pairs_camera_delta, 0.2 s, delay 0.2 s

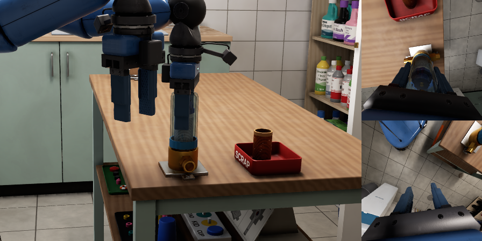R -74 -16 966, 0 97 24, 64 -18 75, 47. L 7 -1 1237, -3 97 24, -14 24 -96, 56. Base. Camera 408, 3 -97 -24

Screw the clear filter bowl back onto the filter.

R: position x=+0 y=+0 z=+0 | L: position x=+2 y=+0 z=+1 rotation rx=+0.0 ry=-0.3 rz=-0.1 grip=+15 | base forward=+0 left=+0 turn_left=+0.0
